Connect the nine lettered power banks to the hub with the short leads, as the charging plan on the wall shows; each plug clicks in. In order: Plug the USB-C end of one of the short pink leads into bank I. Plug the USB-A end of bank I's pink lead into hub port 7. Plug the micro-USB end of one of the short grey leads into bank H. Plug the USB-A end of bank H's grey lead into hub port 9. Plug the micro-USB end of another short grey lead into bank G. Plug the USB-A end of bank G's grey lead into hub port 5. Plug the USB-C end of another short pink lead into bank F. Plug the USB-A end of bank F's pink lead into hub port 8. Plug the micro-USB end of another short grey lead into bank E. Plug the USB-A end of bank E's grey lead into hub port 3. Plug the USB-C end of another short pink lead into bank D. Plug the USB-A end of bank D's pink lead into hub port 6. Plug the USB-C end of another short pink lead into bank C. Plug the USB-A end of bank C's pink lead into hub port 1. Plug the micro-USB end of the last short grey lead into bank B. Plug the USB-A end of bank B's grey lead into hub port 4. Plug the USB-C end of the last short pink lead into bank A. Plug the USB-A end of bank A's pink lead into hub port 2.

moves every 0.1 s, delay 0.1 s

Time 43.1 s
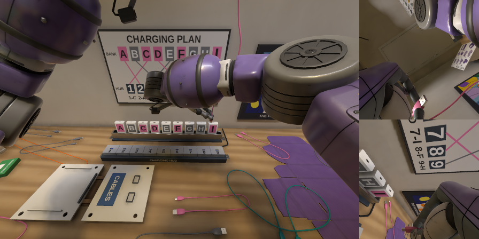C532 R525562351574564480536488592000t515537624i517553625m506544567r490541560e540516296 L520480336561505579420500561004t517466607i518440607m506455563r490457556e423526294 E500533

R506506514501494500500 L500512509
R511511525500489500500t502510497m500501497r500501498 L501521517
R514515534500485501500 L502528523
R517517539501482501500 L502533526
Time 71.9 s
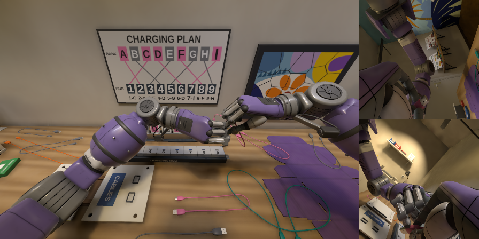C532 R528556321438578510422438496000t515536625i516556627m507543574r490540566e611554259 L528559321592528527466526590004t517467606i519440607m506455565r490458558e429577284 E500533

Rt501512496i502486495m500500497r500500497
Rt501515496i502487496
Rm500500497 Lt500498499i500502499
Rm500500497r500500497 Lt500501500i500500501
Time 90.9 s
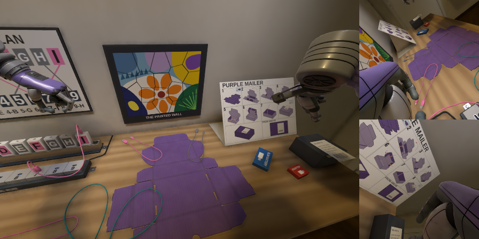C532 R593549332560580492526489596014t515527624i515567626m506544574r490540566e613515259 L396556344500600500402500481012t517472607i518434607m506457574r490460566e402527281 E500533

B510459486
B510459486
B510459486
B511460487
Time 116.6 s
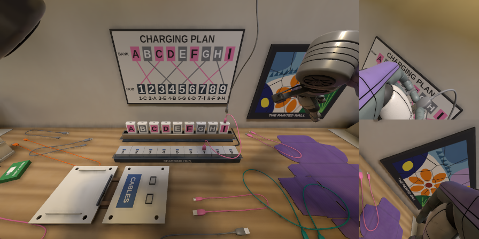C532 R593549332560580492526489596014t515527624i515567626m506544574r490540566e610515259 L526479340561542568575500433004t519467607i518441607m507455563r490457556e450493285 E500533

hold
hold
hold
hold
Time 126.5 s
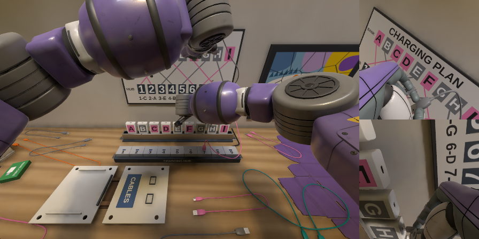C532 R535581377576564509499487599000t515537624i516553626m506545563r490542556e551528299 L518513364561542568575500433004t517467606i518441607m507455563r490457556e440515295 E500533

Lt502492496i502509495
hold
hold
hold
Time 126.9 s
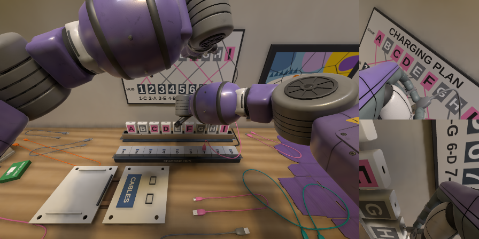C532 R535581377576564509499487599000t515537624i516553626m506545563r490542556e551528299 L518513364561542568575500433004t519467606i519441607m507455563r490457556e440515295 E500533

hold
R500500500
R500498500
R499497500t503513496i502489496r500501500
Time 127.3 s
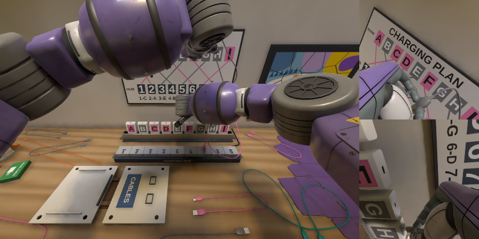C532 R535581377576564509499487599000t515537624i516553626m506545563r490542556e551528299 L518513364561542568575500433003t519466606i519441607m507455563r490457556e440515295 E500533

R499498499
hold
hold
R500501500
R500502500
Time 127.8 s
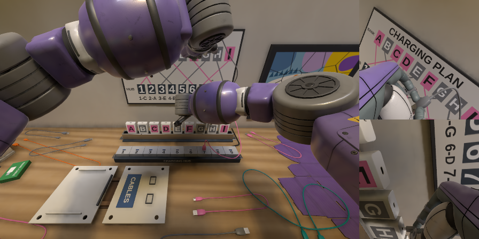C532 R535580377576564509499487599000t516537624i516553626m506545563r490543556e551528299 L518513364561542568575500433003t519466606i519441607m507455563r490457556e440515295 E500533

R500503500
R500503500 Lt499493497
hold
hold
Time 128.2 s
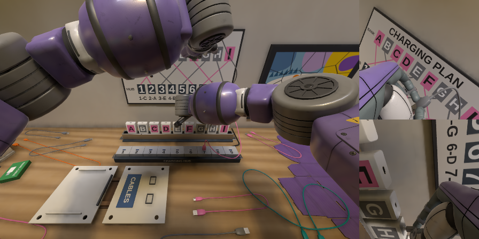C532 R535581377576564509499487599000t515537624i516553626m506545563r490543556e551528299 L518513364561542568575500433003t519466606i519441607m507455563r490457556e440515295 E500533

hold
hold
hold
R500499500
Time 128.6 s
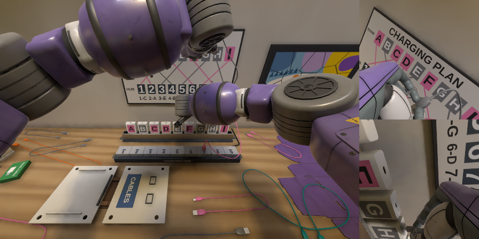C532 R535581377576564509499487599000t515538624i516553626m506545563r490543556e551528299 L518513364561542568575500433003t518466606i519441607m507455563r490457556e440515295 E500533

R500498500
R500497500
R501498500
hold
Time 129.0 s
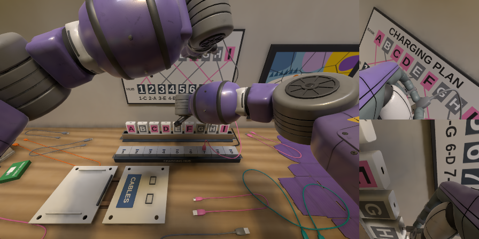C532 R535580377576564509499487599000t516537624i516553626m506545563r490543556e551528299 L518513364561542568575500433003t518466606i519441607m507455563r490457556e440515295 E500533

hold
R500502501
hold
R500503500
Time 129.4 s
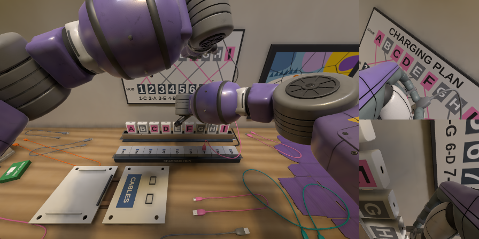C532 R535581377576565509499487599000t516537624i516553626m506545563r490543556e551528299 L518513364561542568575500433003t518466606i519441607m507455563r490457556e440515295 E500533

hold
R500502500
hold
hold
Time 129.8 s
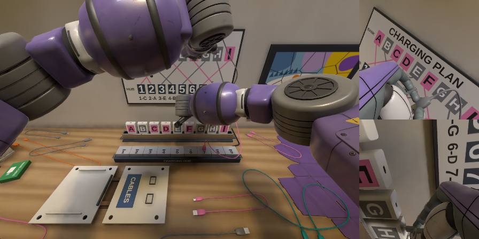C532 R535582377576564509499487599000t516537624i516553626m506545563r490543556e551528299 L518513364561542568575500433003t518466606i519441607m507455563r490457556e440515295 E500533

Lt501493498
R500500500500500501500
R501499500500500508500
R502499500500500515500
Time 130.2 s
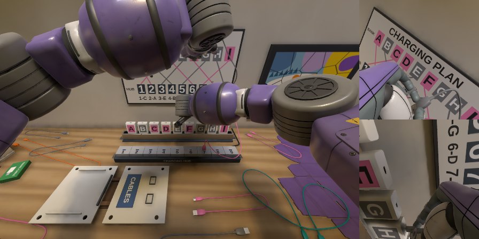C532 R535582377575566509499487599000t516537624i516553626m506545563r490543556e551529299 L518513364561542568575500433004t518467606i519441607m507455563r490457556e440515295 E500533

R503498500500500519500e525494496 L500500500
R502499500500500520500
R502498500500500520500
R502499500500500518500t501512496i502486495
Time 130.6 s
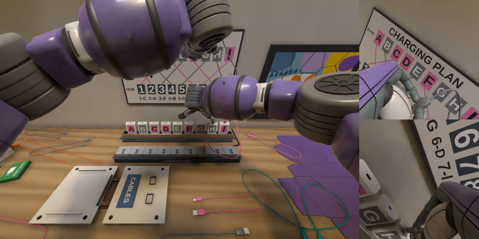C532 R535582377558581509502487599000t515537624i516553626m506545563r490543556e560527297 L518513364561542568575500433004t518467606i519441607m507455563r490457556e439515295 E500533

R502499500500500512500
hold
hold
hold
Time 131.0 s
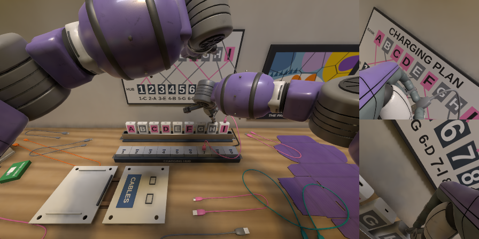C532 R536582377543590509504488599000t515537624i516553626m506545563r490543556e567527296 L518513364561542568575500433004t518467606i519441607m507455563r490457556e439515295 E500533

R499501500501501500500t502515494i503483493
R499501499502501500500t503525490i505474488m500500501r500499501
R499504499504504500500t504531486i506468483r500500501
R500506498506507500500i507468483e494502503
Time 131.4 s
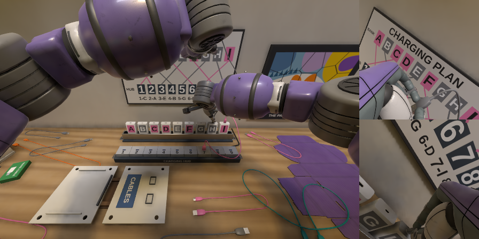C532 R536582377543590510505486599000t514538624i516553626m506545563r490543556e567527296 L518513364561542568575500433004t518467606i519441607m507455563r490457556e439515295 E500533

R499508498506509499500t505530486m500500499e492502502
R499510498505510499500r500500499
R500511498505510499500
R501512498504510499500
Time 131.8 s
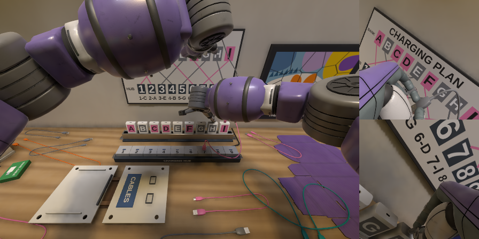C532 R535582377545588513515478596000t511540623i516554626m506545563r490543556e564527297 L518512364561542568575500433004t518467606i519441607m507455563r490457556e440515295 E500533

R501513498504510499500
R501513498503510499500
R501514498503509499500
R501513498502508499500
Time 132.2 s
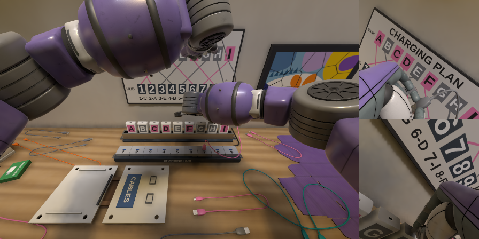C532 R535584377548587513529470591000t507544622i516555626m506545563r490543556e559530298 L518512364561542568575500433004t518467606i519441607m507455563r490457556e440515295 E500533

R502513498501506499500
R503511498499502500500i507465482
R503506499495493501500
R503501499492484502500
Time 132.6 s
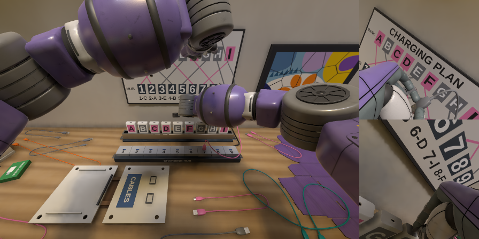C532 R535584377550586513534467588000t506545621i516555627m506545563r490543556e556531299 L518512364561542568575500433004t518467606i519441607m507455563r490457556e440515295 E500533

R503501499494486501500e519491496
hold
hold
hold
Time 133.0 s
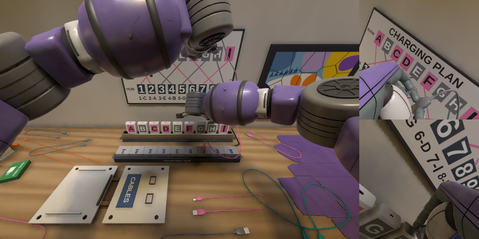C532 R535584376547587515521472594000t507544622i517555627m506545563r490543556e562529297 L518512364561542568575500433004t518467606i519441607m507455563r490457556e440515295 E500533

hold
R501500500497497501500t510522490i506467484
R501499499496494501500t510518493i505472487
R501499499t509511496i503479491m500500502r500499502
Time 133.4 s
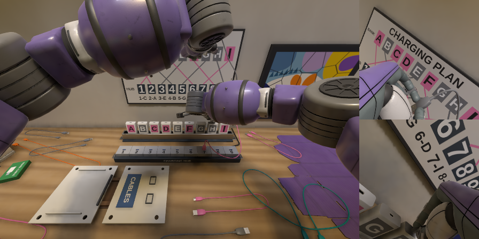C532 R535584376546587515520474594000t507544622i517555627m506545563r490543556e563528297 L518512364561542568575500433004t518467606i519441607m507455563r490457556e440515295 E500533

R500499499t508499500i501494497m500498507r500499505
Rt507491502i499505499m500500508r500498509
Rt506490502i497507499m500501507r500498509
Rt504491502i498506499m500500506r500499507
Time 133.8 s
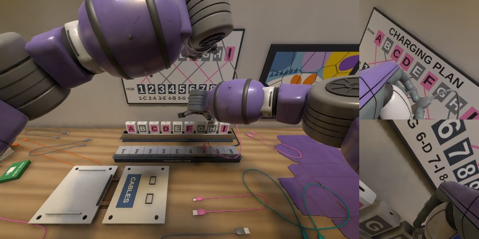C532 R535584376545588515516476596000t514538623i517558626m506544570r490541562e564528296 L518512364561542568575500433004t518467606i519441607m507455563r490457556e439515295 E500533

Rt501496501r500499505
Rt500499500i500501500m500500502r500500503
R501500501499500500500t499498500i499502500m500500501
R500498500499500499500t499495500i499504500
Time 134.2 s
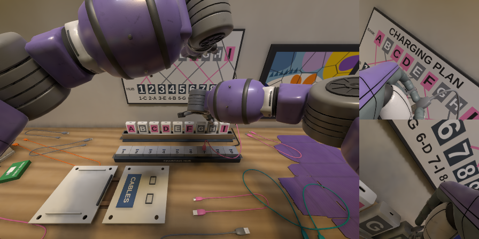C532 R535583376545588514516476596006t515532625i516562625m506544574r490540568e564528296 L518512364561542568575500433004t518467606i519441607m507455563r490457556e439515295 E500533

R497496500499499498500
R495493500497498493500t500497500i500503500r500500499
R493492501494496487500m500500499r500500498
R491491502492495482500
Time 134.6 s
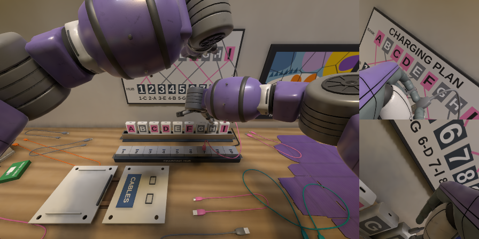C532 R534581376551585512512478597012t515527625i515565625m506544575r490540568e562527297 L518512364561542568575500433004t518467606i519441607m507455563r490457556e439515295 E500533

R492493502491495481500r500500498
R494494501492496484500r500500499
R496496501494496488500
R498498501497498493500
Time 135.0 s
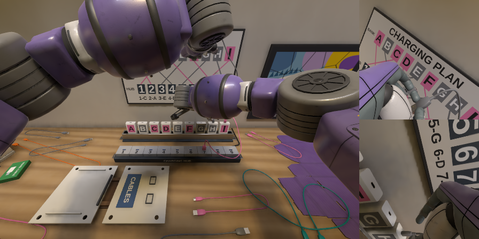C532 R531578377569572507502488599012t515528625i515566625m506544574r490540566e552526298 L518512364561542568575500433004t518467606i519441607m507455563r490457556e440515295 E500533

hold
hold
hold
R498495495
R496490488
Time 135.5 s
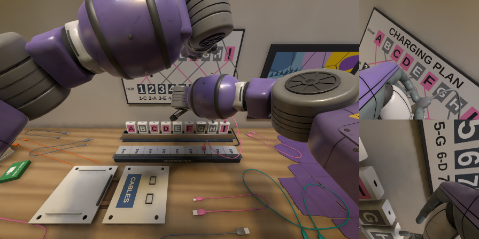C532 R531577377572569507500490599012t515527625i515566625m506544574r490540566e549526298 L518512364561542568575500433004t518467606i519441607m507455563r490457556e439515295 E500533

R496482475e514480495 Lt501493498i501508496
R500478464500499500500e523473492 Lt501494498
R511476458500496500500e536471488
R522479457500493500500
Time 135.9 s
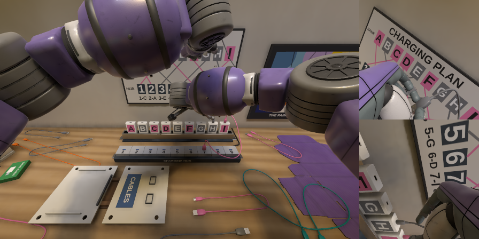C532 R530571368572569508499489599012t515527625i515566625m506544574r490540566e555519297 L518512364561542568575500433004t518467606i518441607m507455563r490457556e440515295 E500533

R535484458499490500500
R544486457499487500500
R549487457499485500500e572488456
R548487457499485501500e573502449
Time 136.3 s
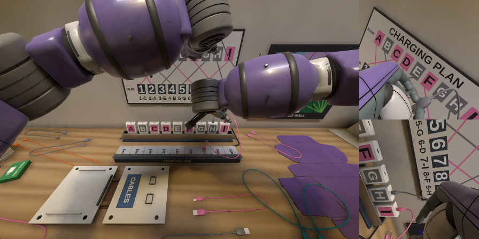C532 R543564351570569518485489598012t515527625i515566625m506544574r490540566e578511287 L518513364561542568575500433004t518467606i518441607m507455563r490457556e439515295 E500533

R541487462498484504500e569515444
R530488470497483507500e559524444
R518487478496481512500e548526445
R507488484494480517500e536527451
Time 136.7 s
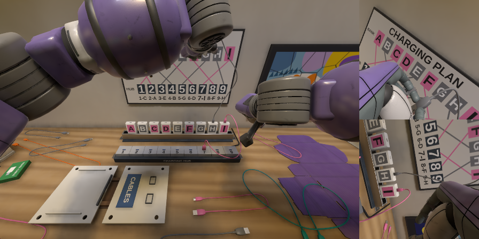C532 R557559337562572531466489593012t515527625i515566625m506544574r490540566e606515266 L518512364561542568574500433004t518467606i518441607m507455563r490457556e439515295 E500533

R502488489493480519500e526524458
R501487490493479520500
R501487491493479520500
R500487491493479520500 L501502499
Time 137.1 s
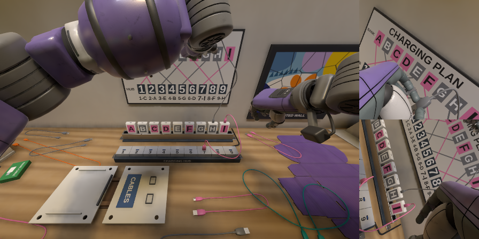C532 R559555331530587538441485580012t515527625i515566625m506544574r490540566e618525248 L518513364561542568575500433004t518467606i518441607m507455563r490457556e439515295 E500533

R500488492493479521500 L502507495498504499500
R500489492493479521500 L504516489495509498500e487507500
R500489492493479521500 L507528481492515497500e478515500
R500489493494480519500 L510537475490520497500e475521500
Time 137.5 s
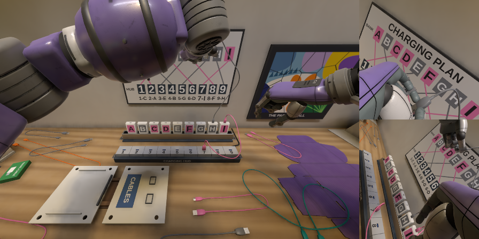C532 R557550326494594533426474562012t515527625i515566625m506544574r490540566e621529239 L519516362565543563571497429004t518467606i518441607m507455563r490457556e437516295 E500533

R500490495496484516500 L512542471488523496500
R499494497497489511500 L512543471487523496500
R496497499498494506500 L512545470487524495500
R493499500 L513544470488524495500e480529496
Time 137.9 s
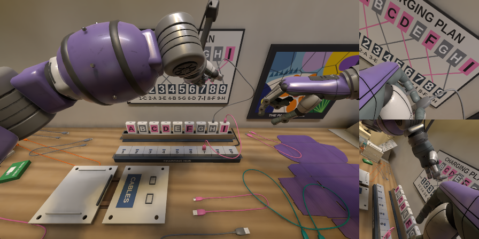C532 R556546323467592522421460546012t515527625i515566625m506544574r490540566e621530239 L524532349582547534547481414004t518467606i518441607m507455563r490457556e427527295 E500533

R488500500 L513545470487524495500
R484501500 L514545470487524496500
R481501500 L514545471487524496500
R481500500 L514543472488523496500
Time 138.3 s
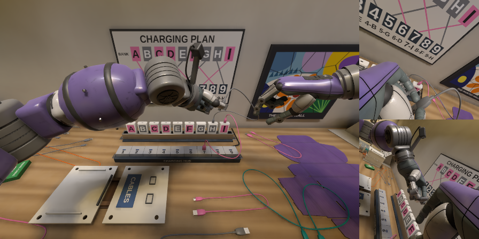C532 R552546323465591521421459545012t515527625i515566625m506544574r490540566e621530241 L530550336590544497515463408004t519467607i518441607m507455563r490457556e421539293 E500533

R481500500 L511534478491518496500e501521498
R482500500 L508524485494512497500e502513499
R485500500 L504512492497507499500
R490499500 L501505497
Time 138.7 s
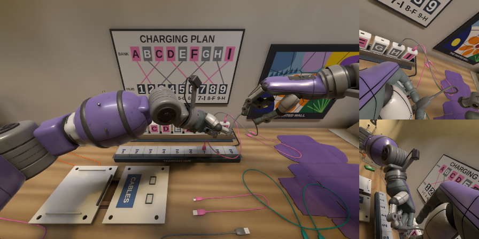C532 R544546323465591521420459545012t515527625i515566625m506544574r490540566e620529244 L535564325588537469490451413004t519467607i518441607m507455563r490457556e421548292 E500533

hold
hold
R500500500
hold
hold
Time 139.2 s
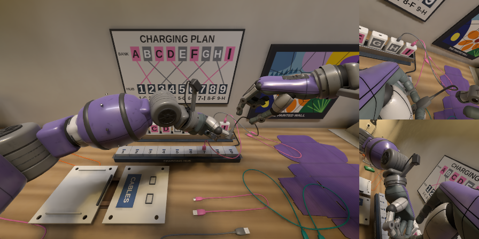C532 R541546323465591521421459545012t515527625i515566625m506544574r490540566e619528245 L535565324587536466487450414004t519467607i518441607m507455563r490457556e421548292 E500533

hold
R498506502498499501500t500501500i500499500
R496513504497499501500
R493520507496499502500
R492523508497498502500e496501510
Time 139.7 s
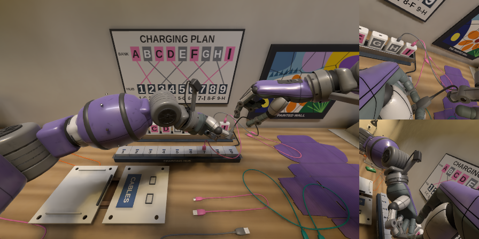C532 R540549324464591518421460545011t515528625i515565625m506544574r490540566e619529247 L535565324587536466487450414004t519467607i518441607m507455563r490457556e421548292 E500533

R492523507497498502500e497501509
R492520505
R494515503
R496510501
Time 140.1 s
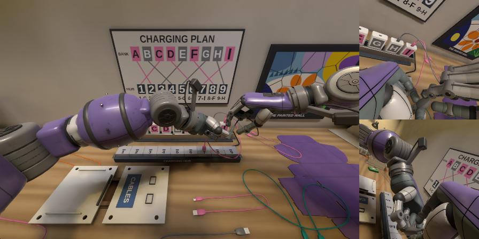C532 R537558327461591514421459545011t515528625i515565625m506544574r490540566e618530251 L535565324587537466487450414004t519467607i518441607m507455563r490457556e421548292 E500533

R498505500
R499502500
hold
Rm500500501
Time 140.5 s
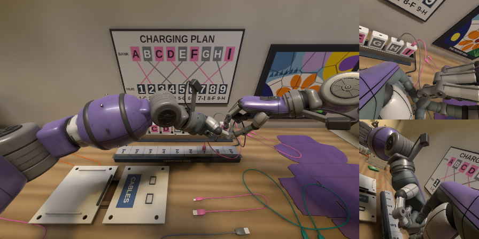C532 R536560327461591514421459545011t515528625i515565625m506544574r490540566e617530251 L535565324587536466487450414004t518467607i518441607m507455563r490457556e421549292 E500533

hold
hold
hold
hold
